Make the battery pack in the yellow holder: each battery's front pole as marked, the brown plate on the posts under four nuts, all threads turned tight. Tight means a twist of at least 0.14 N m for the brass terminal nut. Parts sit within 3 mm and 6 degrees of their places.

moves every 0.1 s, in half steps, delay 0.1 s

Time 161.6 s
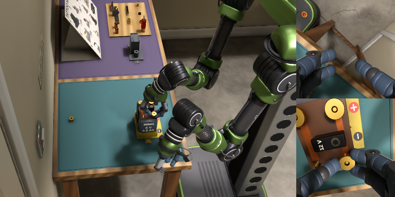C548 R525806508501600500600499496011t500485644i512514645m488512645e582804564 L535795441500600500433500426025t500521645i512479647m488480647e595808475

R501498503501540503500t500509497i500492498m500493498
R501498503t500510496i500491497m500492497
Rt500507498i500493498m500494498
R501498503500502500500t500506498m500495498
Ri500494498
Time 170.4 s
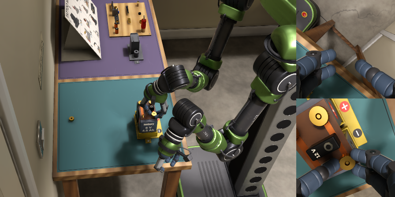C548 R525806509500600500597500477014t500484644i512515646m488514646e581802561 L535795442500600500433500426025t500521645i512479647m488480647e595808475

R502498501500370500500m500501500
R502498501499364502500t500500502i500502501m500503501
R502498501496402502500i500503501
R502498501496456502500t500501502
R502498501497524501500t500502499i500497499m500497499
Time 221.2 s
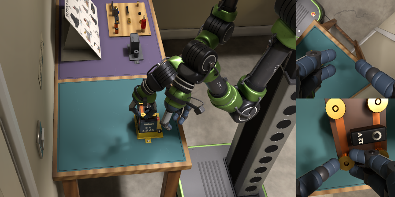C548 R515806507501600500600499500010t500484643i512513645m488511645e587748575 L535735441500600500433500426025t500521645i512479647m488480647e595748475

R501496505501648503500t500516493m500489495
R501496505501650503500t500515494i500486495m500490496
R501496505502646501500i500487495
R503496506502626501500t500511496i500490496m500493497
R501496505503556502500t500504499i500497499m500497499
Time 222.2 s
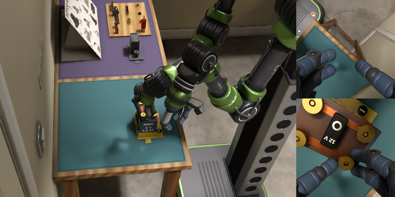C548 R515806507501600499576499435016t500481644i512515646m488513645e579743563 L535735442500600500433500426025t500521645i512479647m488480647e595748475

R502498501501346503500
R500496500498354503500t500497501i500501500m500502501
R497494501497396505500t500507498i500494498m500496499
R497494501497452505500t500516494i500487495m500488496
R499496502498522503500t500522490i500483493m500483493
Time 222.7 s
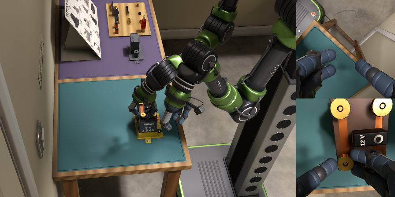C548 R515806507501600501598499520014t500482644i512513645m488513646e587748576 L535735442500600500433500426025t500521645i512479647m488480647e595748475

R501498503499578502500t500519491
R501496503500618500500t500518492m500483493
R501496503499638502500t500517493i500487495m500484493
R501496503501648503500t500516494i500488496m500485494
R501496503501650503500t500515494i500489496m500486494
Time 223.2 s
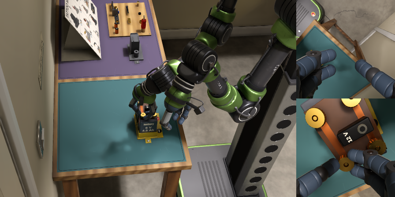C548 R515806507501600499593499463010t500484643i512511645m488512645e585747571 L535735442500600500433500426025t500521645i512479647m488480647e595748475

R501496503502646501500
R500496504502634501500t500514495i500490496m500487495
R500496504504596500500t500513495m500488495
Ri500491496
Rt500512495m500488495
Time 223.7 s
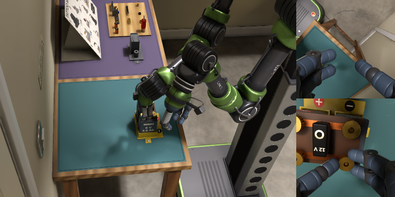C548 R515806507500600500529500404011t500484644i512512645m488512646e574739558 L535735441500600500433500426025t500521645i512479647m488480647e595748475

R500496504500508500500t500511496i500491497m500489496
hold
hold
R501498503498460499500t500508497i500493497m500491496
R499498502500420500500t500502499i500497499m500497499
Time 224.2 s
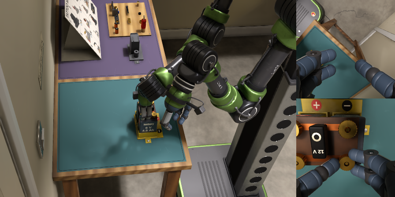C548 R515806507500600500529500404012t500484644i512513646m488513646e574739558 L535735441500600500433500426025t500521645i512479647m488480647e595748475

R499498502500382500500t500499500i500501500m500501500
R499498502500362500500t500498500i500502500m500502500
R501498503502352501500m500502500
R502498501501350503500m500502500
R502498501501348503500
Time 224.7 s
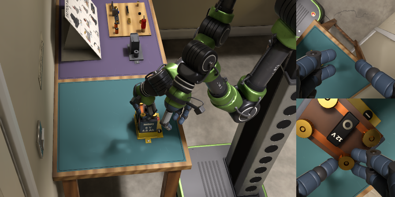C548 R515806507501600500588499453017t500481644i512515646m488515646e581744566 L535735442500600500433500426025t500521645i512479647m488480647e595748475

R502498501498356503500t500497501i500501500
R499498502498398503500t500506498i500494498m500493498
R499496502498454503500t500516494i500487495m500486495
R498498503498524503500t500522490i500482493m500482493
R501498503499578502500t500517493i500485494m500486494
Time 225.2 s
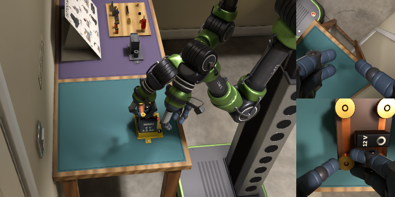C548 R515806507500600500598500519011t500484643i512513645m488512645e588749576 L535735442500600500433500426025t500521645i512479647m488480647e595748475

R500498504500618500500t500514495i500487495m500488496
R500496504500638500500t500510496i500489496m500492497
R501496505501648503500i500490496
R501496505501650503500t500509497i500491497m500493497
R501496505503646502500
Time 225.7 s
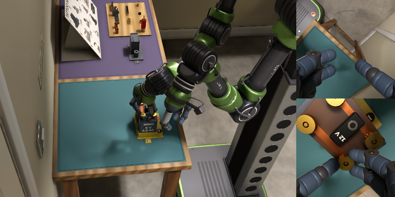C548 R515806507501600499583499444011t500484643i512513645m488511645e583745568 L535735441500600500433500426025t500521645i512479647m488480647e595748475

R501496505502626501500t500507498i500493498m500495498
R501496505502556501500t500503499i500498499m500498499
R500498504502476501500t500499500i500501500m500501500
R501498503502410501500t500498500i500502500m500501500
R501498503502372501500m500501500
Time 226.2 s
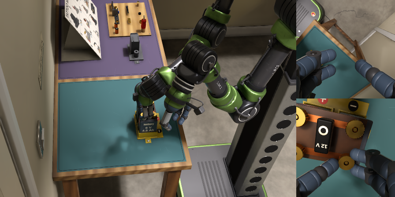C548 R514806507500600499549499413014t500482644i512515646m488513646e576740560 L535735441500600500433500426025t500521645i512479647m488480647e595748475

R502498501502356501500
R502498501501348503500i500499499
R502498501501346503500
R499496502498354503500t500497502i500502501m500502501
R499496502498398503500t500506499i500495499m500495499
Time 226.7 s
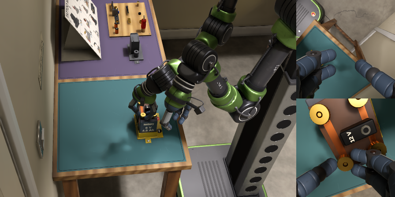C548 R515806507502600501600498492017t500480644i512515645m488514646e585747571 L535735442500600500433500426025t500521645i512479647m488480647e595748475

R497496501497454505500t500516494i500488496m500488495
R499496502498524503500t500523489i500481492m500481492
R501496503499578502500t500519491i500485494m500483493
R501496503500618500500t500513495i500490496m500486495
R501496503499638502500t500509497i500493498m500489496
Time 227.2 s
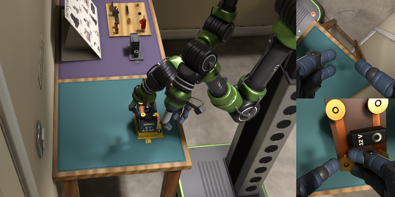C548 R515806507501600500600499499010t500484643i512511645m488512646e587748575 L535735442500600500433500426025t500521645i512479647m488480647e595748475

R501496503501648503500i500494498m500490496
R501496503501650503500i500493498m500489496
R501496503502646501500t500511496i500492497
R500496504502634501500t500512495m500488495
R500496504503596499500t500511496m500489496
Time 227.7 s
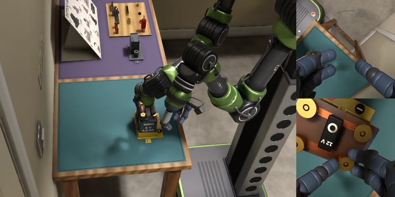C548 R515806507500600499555499416011t500483644i512512645m488512646e579742562 L535735442500600500433500426025t500521645i512479647m488480647e595748475

hold
hold
Rt500509497i500493497m500490496
R500496504500502500500
Rt500508497
